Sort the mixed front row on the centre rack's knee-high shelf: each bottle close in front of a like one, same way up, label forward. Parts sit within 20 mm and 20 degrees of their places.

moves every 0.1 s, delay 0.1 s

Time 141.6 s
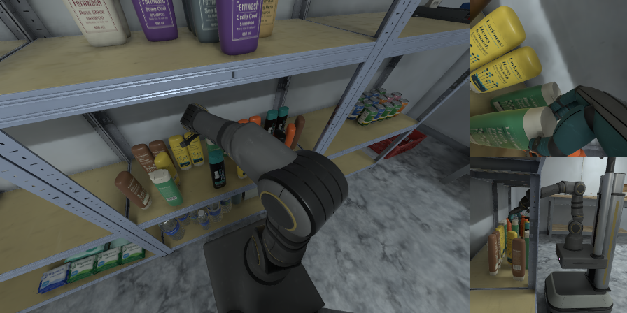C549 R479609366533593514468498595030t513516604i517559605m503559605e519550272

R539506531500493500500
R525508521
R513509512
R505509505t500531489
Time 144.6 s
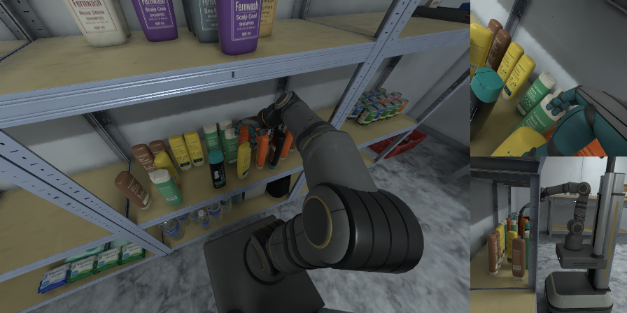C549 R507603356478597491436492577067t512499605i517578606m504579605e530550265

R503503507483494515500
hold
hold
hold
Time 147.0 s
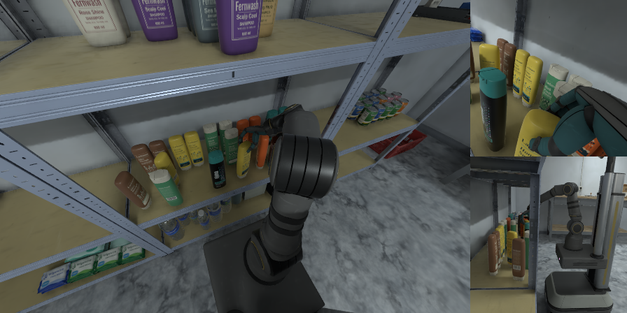C549 R511611359460586468432496573029t513517604i516557605m503558605e527548287

hold
hold
hold
R492493499499503499500
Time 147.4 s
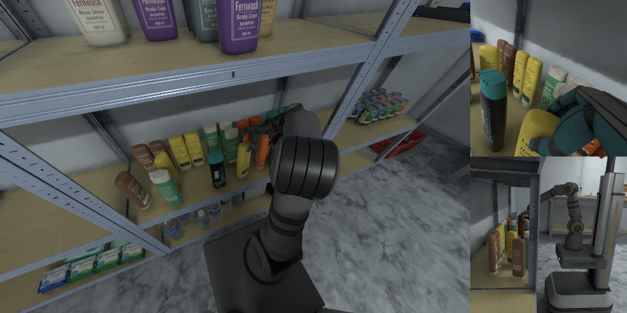C549 R511610359460586468432496573029t513517604i516557605m503558605e527548286

R482488498499507499500
R468483502499514499500
R458482507500518499500
R451485510500519499500
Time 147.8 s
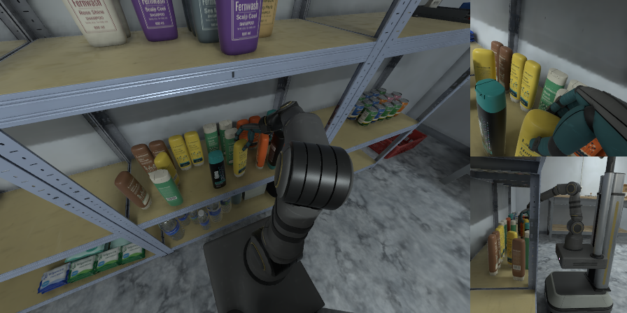C549 R502611357458586471439497579029t512517604i516557605m503558605e524550279

R447491510500518499500
R441499508500515500500
R435505506500512500500
R431509503500509500500
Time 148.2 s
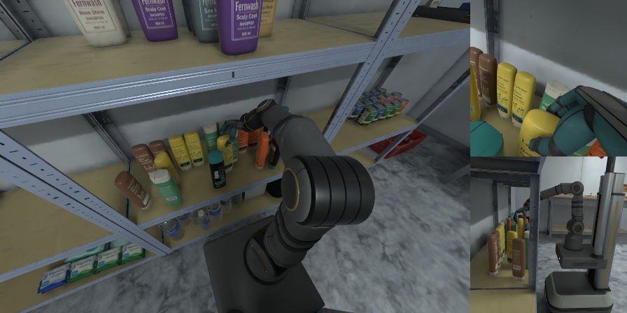C549 R485609360455586479455498589029t512517604i516557605m503558605e526550273

R431511501500508500500
R439511499500506500500
R450511498500505500500
R468510499
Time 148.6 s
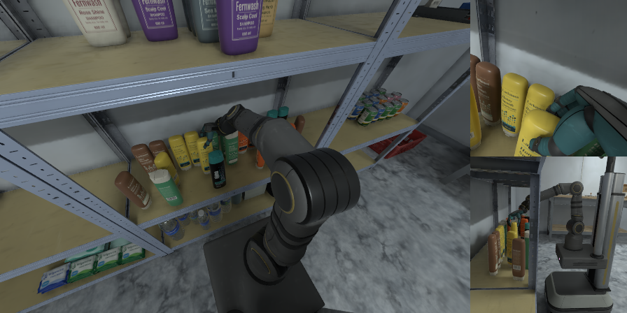C549 R468609363453587482461499592029t512517604i516557605m503558605e527546277

R483510500
R493509500
R498507500
R500505500
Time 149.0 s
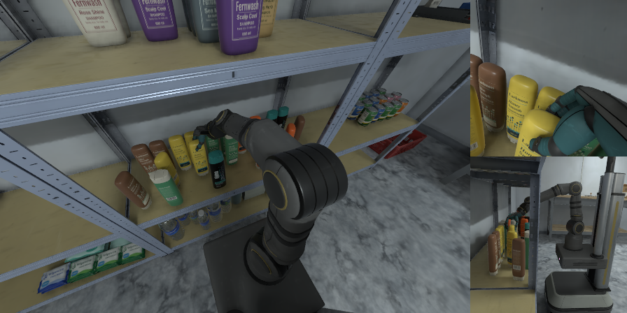C549 R462612363453587483463499593029t512517604i516557605m503558605e524546279

hold
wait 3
R500501500t501517496i501489497m500494498
R500501499t499500500i500499500m500499500
Rt500499500i500501500m500501500
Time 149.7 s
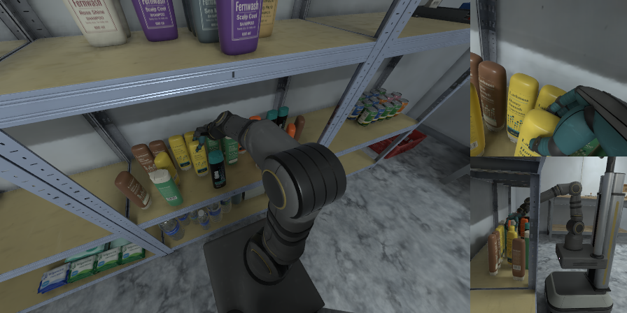C549 R459616361453587483464498593029t513516604i517557605m503558605e520550277

R501499499t500499500i499502500m500502500
R501493499t500499500i499503500m500503500
R501484499t500498500i499503500m500503500
R501475500t500494500i500509500m500508500
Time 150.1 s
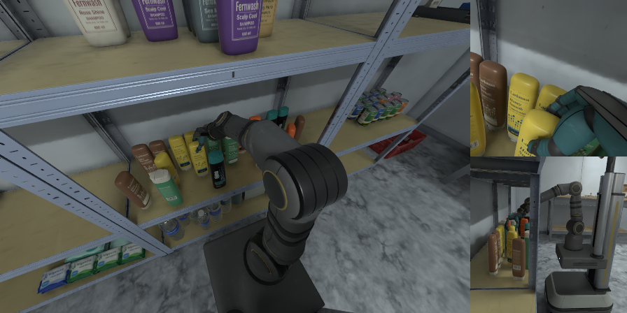C549 R459616360453587483464499593034t513514605i516559605m503560605e521550277

R499471500501499499500t500490500i501513500m500513500
R493472498504495495500t500487500i501517500m500516500
R485478494509490490500t500491500i501512500
R474488488515483484500
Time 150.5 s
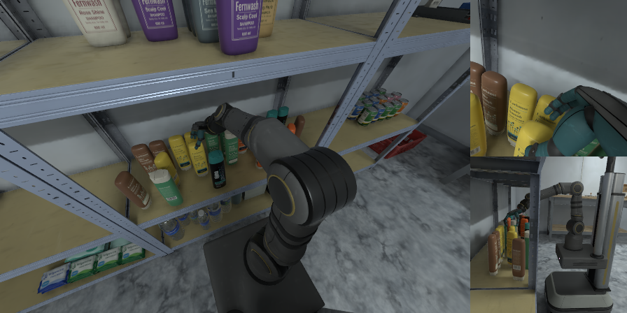C549 R459608360454587484463498593055t513505605i517572606m503572606e522550275

R466497482521477480500i501502500m501502500
R460502478526472477500
R457503476529469476500
R455501476530467476500
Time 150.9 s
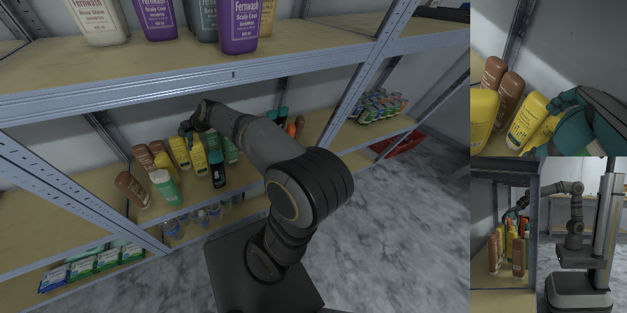C549 R450606356474596493443491582066t513500605i518578606m503578606e521550274

R456500475531466476500
R458499474530467476500
R461498474528468477500
R468495476523473479500
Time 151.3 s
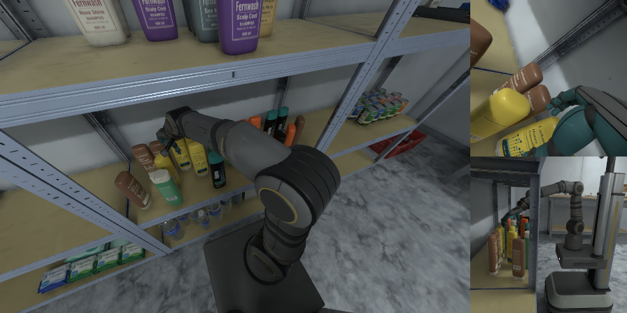C549 R438607349499598520416488553066t513500605i518578606m504578606e518550275

R476493480518479482500
R485494487
R493496493506494494500
hold
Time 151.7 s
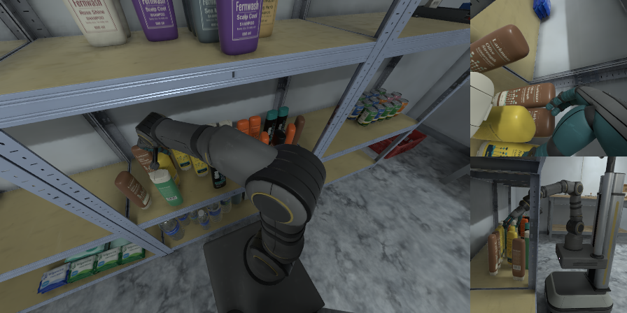C549 R429605344510590542404498528066t513500605i518578606m504578606e515550276

hold
hold
hold
hold
R500508501499500500500t500502500i500498500m500498500
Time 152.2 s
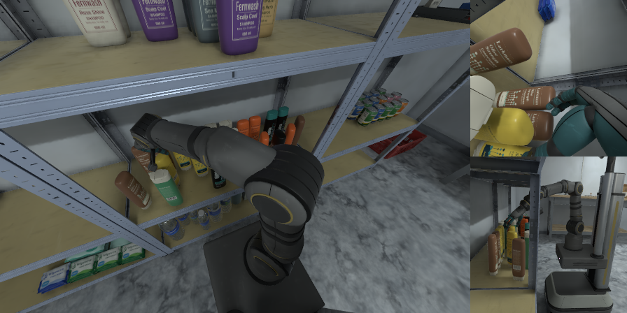C549 R429604343511589544404499526066t513500605i518578606m504578606e514550276

R500517501t500507500i500492500m500492500
R500526501499501499500t500511500i500489500m500488500
R501530501t500511500i500489500m500488500
R501528500t500510500i500489500m500488500
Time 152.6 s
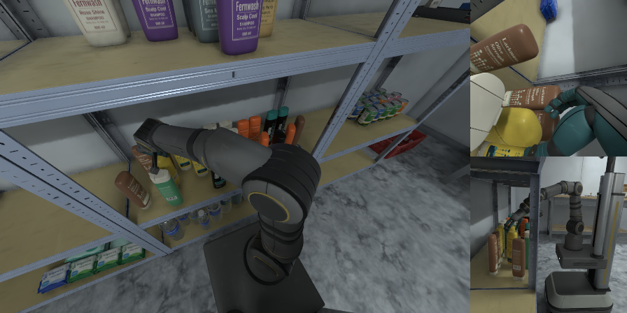C549 R428609343512589543404500527051t513507605i518570606m504570606e514550276

R501523500t500510500i500488500m500487500
R501514500t500510500i500487500m500487500
Rt500510500i500494500m500494500
R501504501t501504499i500496499m500497499
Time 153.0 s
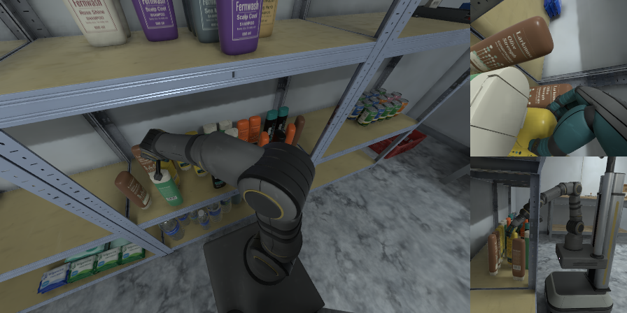C549 R429616343512589543404500527031t512515605i518558606m504558606e512551277

Rt502518496i499490497m500494497
Rt504529490i499482493m500489495
R501503501t504533488i499480492m500488495
Rt505533488i500478492m500486495
R501501501
R501496501
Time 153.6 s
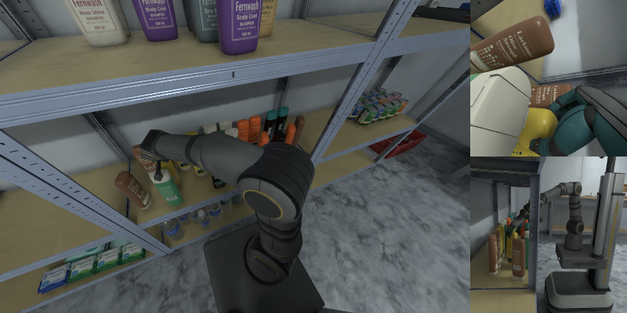C549 R428616343512589543404500527028t512517604i517557605m503557605e512551277

R501491501
R500491501
R500491501
hold
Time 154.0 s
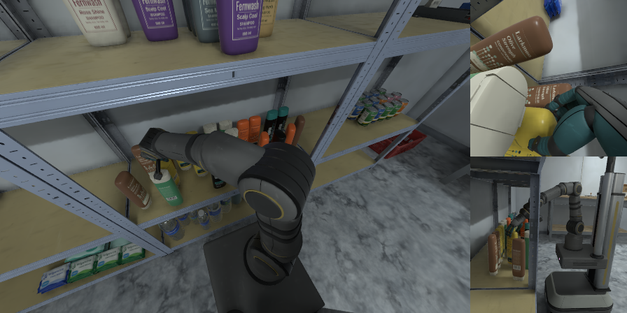C549 R432611345512589543404500526028t513516605i520556605m503557606e516547280

hold
R500497500
hold
R501497499500499500500
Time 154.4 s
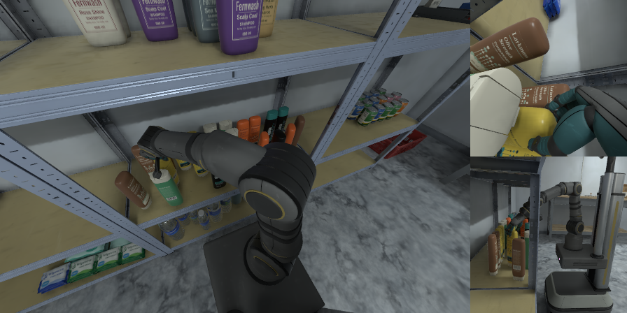C549 R432610345512589543404500526028t514516605i520556605m503557606e516547279

R507495498500494500500
R513492498500488500500
R518491497500483500500
R521492497500481500500
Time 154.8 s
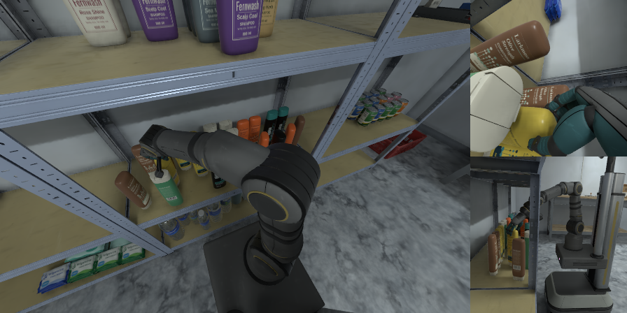C549 R433609344510589544402500522028t514516605i520556605m503557606e518547279

R522494496500479500500
R523495496500477500500
R525496496500473500500
R527496494500470500500
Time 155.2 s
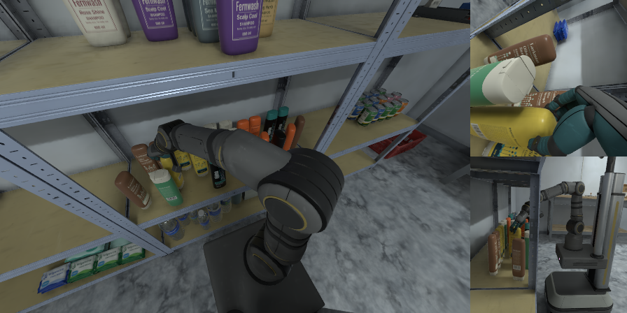C549 R436611341501589545400501502028t514516605i520556605m503556606e520550273

R530498492500465500500t502533488i497479492m501488495
R532499489500460500500
R533501486500457500500
R532503485500457501500
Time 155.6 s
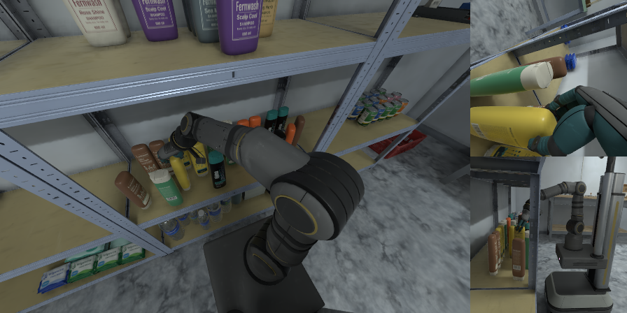C549 R444611339487589543405501468028t514516605i519557605m503557606e523549271

R528505487500462501500
R522508490499469500500
R515510493499480499500t501534487
R508511496
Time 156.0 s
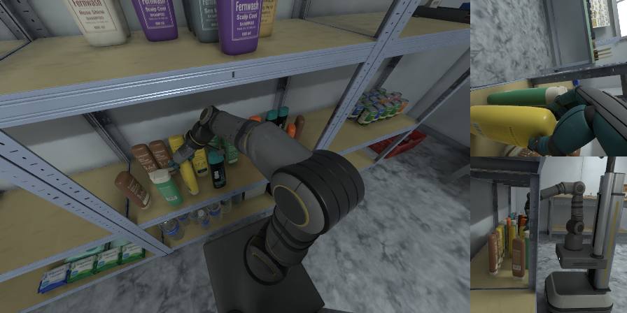C549 R453612334470589534426501432028t514516605i519557605m504557606e523550273

R504510498
R502508500
hold
hold
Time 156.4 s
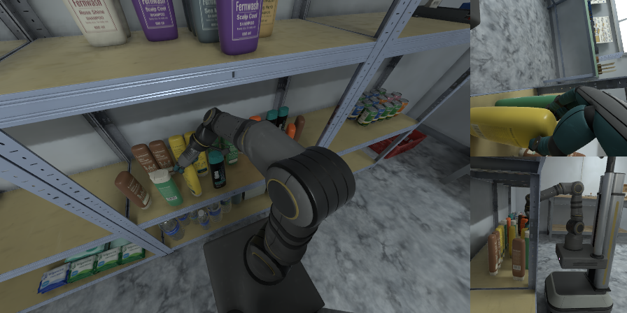C549 R458612335467590530434501425028t513516605i519557605m503557606e525546277

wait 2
R500502501t501518496i499489497m500493498
R500502502t501500500i500499500m500499500
R501502502t500499500i500501500m500501500
R501501502t500499500i500502500m500502500
R501494502t500499500i500502500m500503500
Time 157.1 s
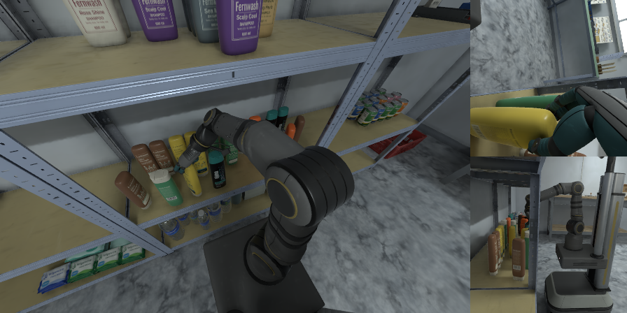C549 R455616333467589531433501426031t512514605i518557606m503557606e521550275

R501485502t500498500i500503500m500503500
R501476501t500495500i500509500m500508500
R499472499501499501500t500491500i500513500m500512500
R494474492503496504500t500488500i500516500m500516500
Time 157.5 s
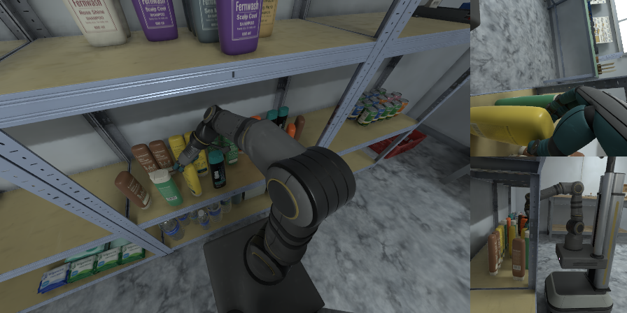C549 R455613334468590530433501426038t512512605i518562606m503562606e522550274

R487479484505491506500t500490500i500512500m500513500
R479488476506485506500m500508499
R474495471506481504500
R472503473504478500500
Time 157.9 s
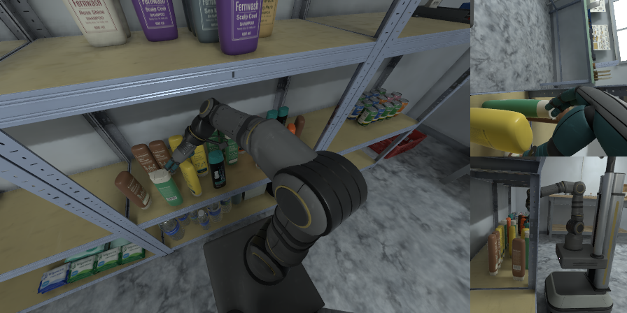C549 R451606330462587532438501421065t512501605i518578606m503578606e524549272

R473510479501475496500
R474517488499470493500i499500500
R475522496497467493500
R479519501496466495500
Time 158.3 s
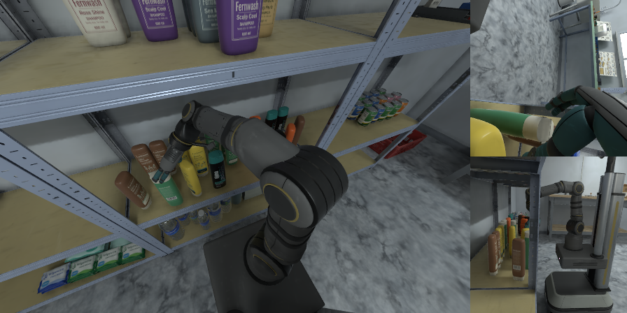C549 R443608323456587524460505408067t512499605i518578606m503579605e518550276

R483512503495468497500
R488500504495470498500
R491489504495471498500
R495479503496474498500
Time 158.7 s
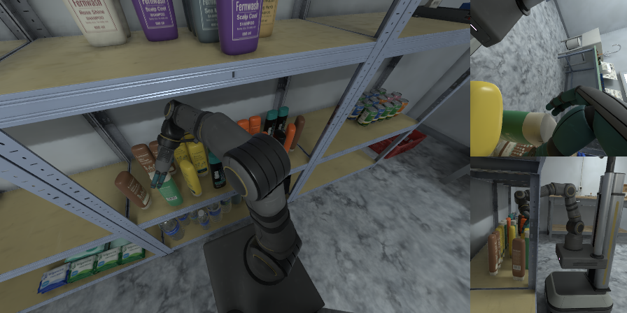C549 R440609324456590504496502400067t512499605i517578606m503579605e508551290

R498474501496477498500
R500479500498485498500
hold
hold
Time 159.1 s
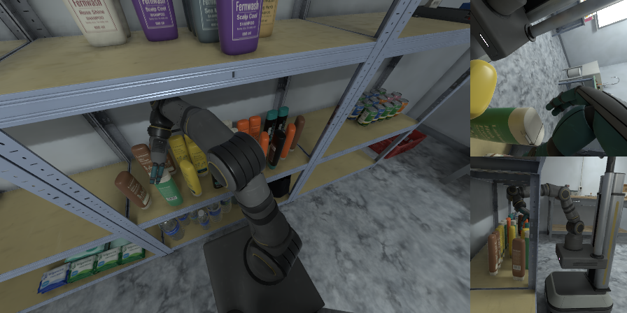C549 R439602324459590489521498402067t512499605i517578606m503579605e502556296

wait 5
R501499500
hold
hold
R501505500499499500500t501504500i500496500m500494501e496501498
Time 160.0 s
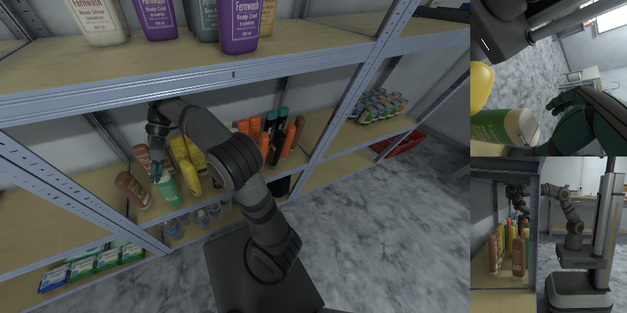C549 R439601324460591488523497403067t512499605i517578606m503579605e501556296

R501512500499498500500t501510500i500491500m500488501
R500520500t500510500i500490500m500488500
R500524500500498500500t500510500i500490500m500488500
R501523500t500510500i500490500m500487500
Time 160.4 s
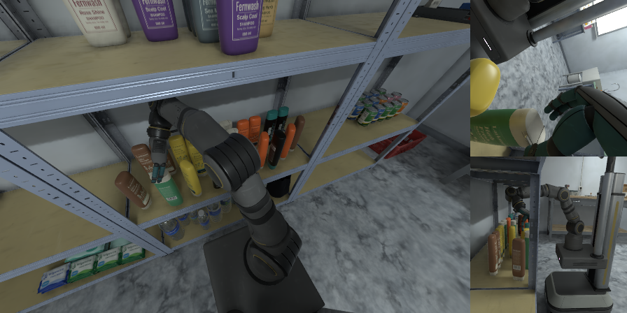C549 R439605324460591486525497403048t513508605i517570606m503568606e500557296

R501519500t500509500i500488500m500488500
R501512500t500510500i500487500
Rt500503499i500496499m500497499
Rt502517496i500491497m501494497
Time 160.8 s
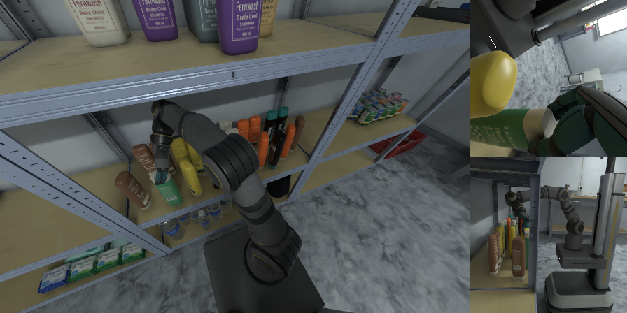C549 R436614322460591487525497403033t512514605i517559606m503558606e496561294

Rt504529491i500485494m501491496
Rt504532489i500482493m501489495
Rt505533489i499479493m500486495
hold
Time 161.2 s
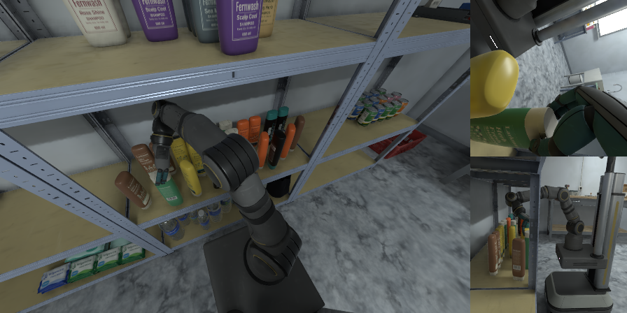C549 R436614322460591487525497403030t512516604i518559605m504559605e496561294

R500500501
R500495501i500480493
R500490500
R500489500
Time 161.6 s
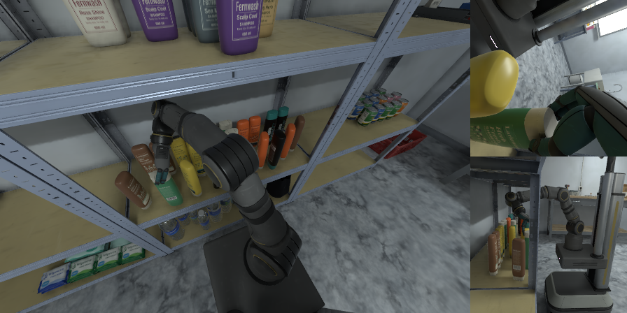C549 R436614322460591487525497403030t513515604i517558605m503558605e496561294

hold
hold
hold
hold
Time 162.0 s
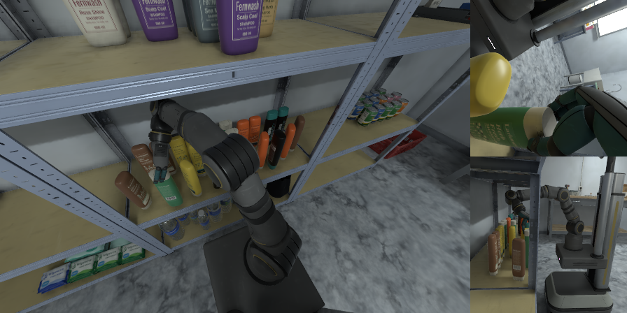C549 R439608323460591486526497403030t514515605i518558605m503557605e499557296

hold
hold
Re508499507
Rt501533489m501488496e513499512
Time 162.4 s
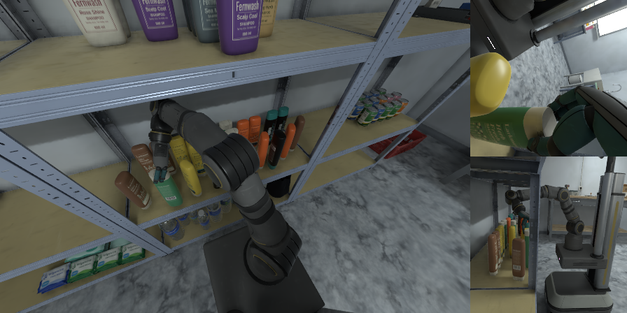C549 R439608323460591486526497403030t514515605i518558605m503557605e499557296

Re517500516
Re518501517
Re518502517
Re518503518
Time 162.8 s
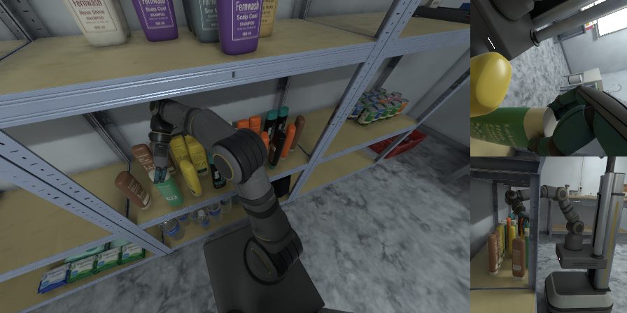C549 R439608323460591486526497403030t514515605i518558605m503558606e504557300

Re518505519
Re518506520
Re518508521
Re518510522
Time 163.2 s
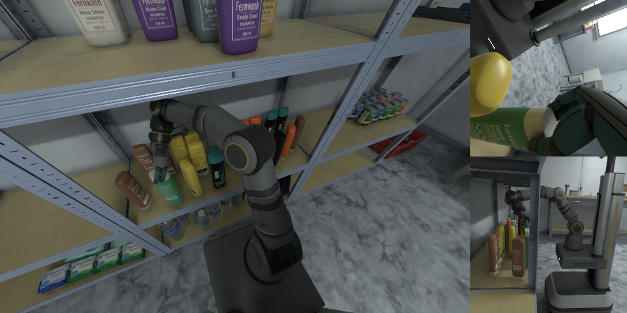C549 R439608323461591487526497403030t513515605i518558605m503558606e509558306

Re518513524
Re518516526
Re518520527
Re516523528
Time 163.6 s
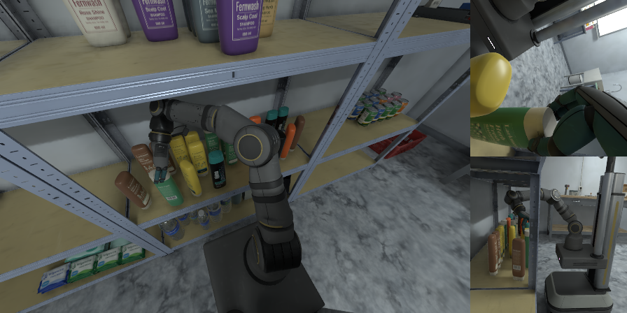C549 R439608323461591487526497403030t513515605i518558605m503558606e514562313

Re515526528
Re513530528
Re510533528
Re507537527
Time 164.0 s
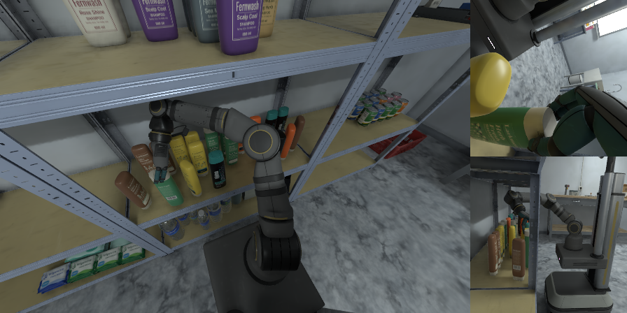C549 R439608323461591487526497403030t513515605i518558605m503558606e519569322

Re504539525
Re500541523
R505497499500504500500e507534518
R513494496500511501500e523519511
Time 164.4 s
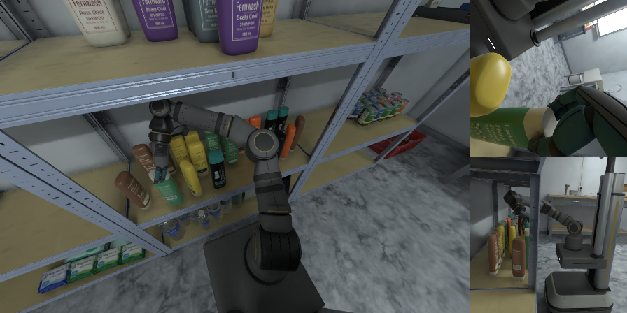C549 R439608323460591487526497403030t513515605i518558605m503558606e520581330

R524491492500520501500
R536489487500529501500
R546489484500535500500
R552492484500538500500
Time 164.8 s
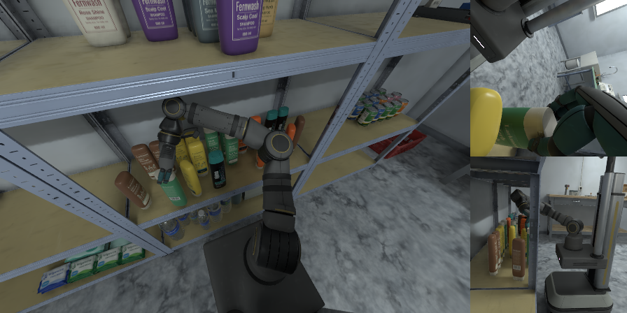C549 R446606321457590496505498400030t513515605i518558605m503558606e531585332

R555495487499540499500
R556497491499540500500t501533489m501487495
R556497496499541500500
R554496502499541500500
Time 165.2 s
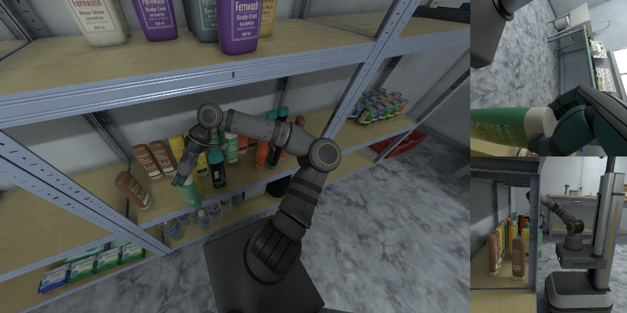C549 R462604318459590514463498407030t513515604i518558605m504558606e559581321

R552495508499542499500
R549494513499542499500
R546493516500543499500
R543492519500544499500e526502434
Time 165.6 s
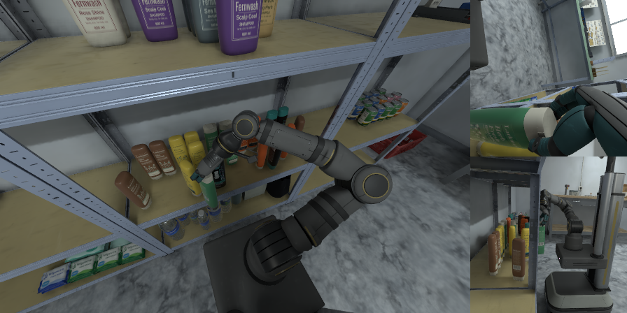C549 R475606319470590530426497433030t513515604i518558605m504558606e574585297

R540492522500545499500e516499437
R537492524500546500500
R533493527500546500500
R529495530500547500500
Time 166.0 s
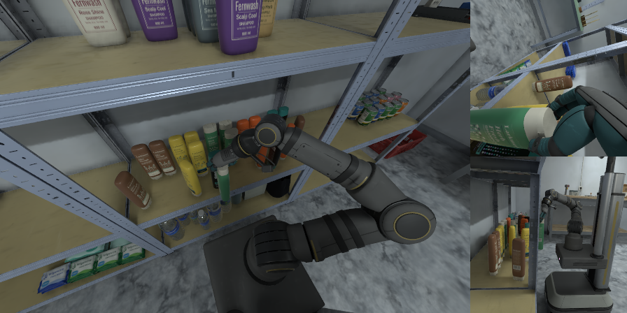C549 R488604326487591541403498475030t513515604i518558605m504558606e581585277

R525498534500546500500
R521501539500546499500
R517504543500545499500
R512506547500545499500e458455489
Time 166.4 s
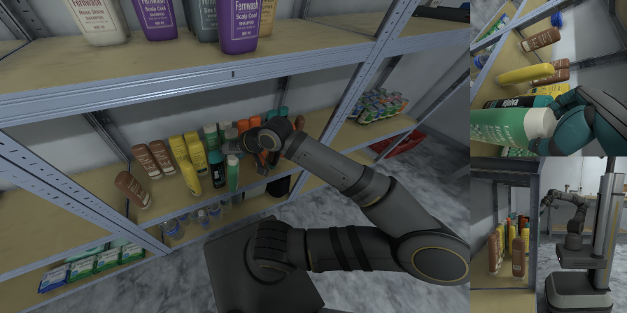C549 R497604336509591541403498524030t512515604i518558605m504558606e576577262

R504508548500543500500e456456506
R496509547501540500500e452457519
R485509543501536500500e448460526
R476508536501531500500e446465530
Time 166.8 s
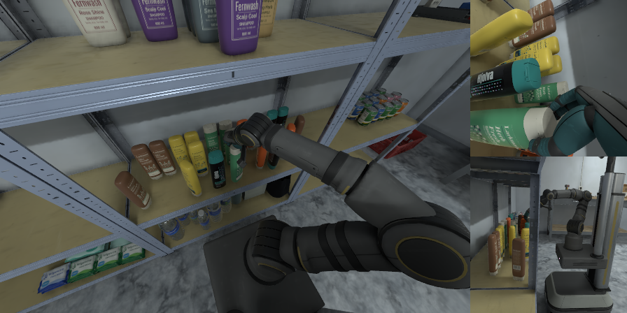C549 R499607350526591532424499564030t512515604i518558605m504558606e563564261

R465506530501527500500e443471534
R454504526501524500500t503533489e438476535
R450503525501521499500e433481532
R453503525501517499500e430486524
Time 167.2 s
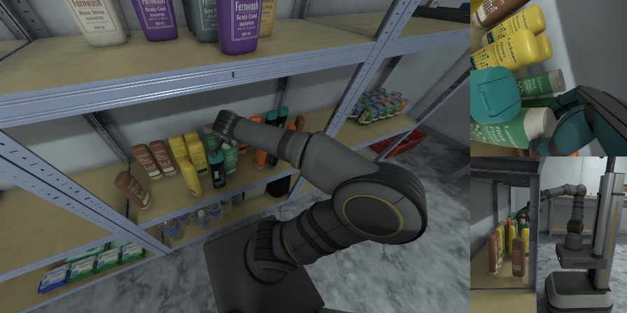C549 R489609359535591523446500584030t512515604i518558605m504558606e546554271

R463502527501512499500
R473502530501509500500
R483503527
R490505519
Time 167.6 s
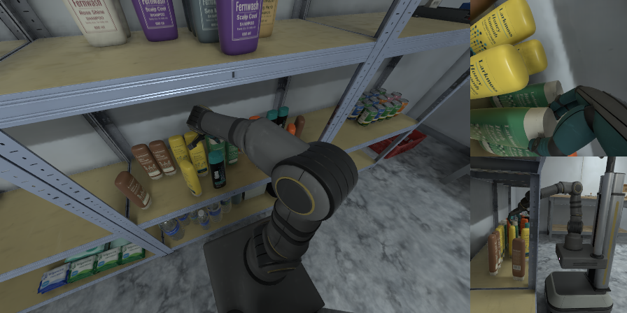C549 R482607370538591518458500591030t513515604i518558605m504558606e528546280

R495506510501501500500
R498506504
R500505502
hold
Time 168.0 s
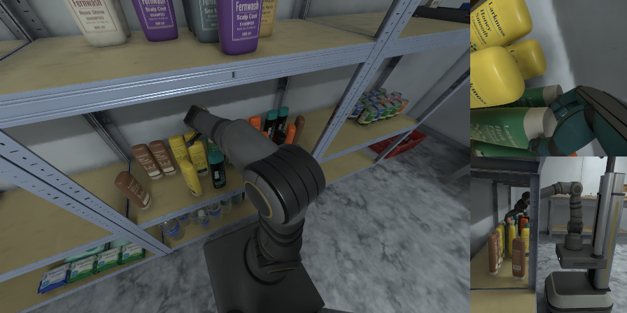C549 R480609373539591518459499591030t513515604i518558605m504558606e518547279

hold
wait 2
R500500500t502517496i499490497m500493497
R501500499t501500500i500499500m500499500
Rt500499500i500501500m500501500
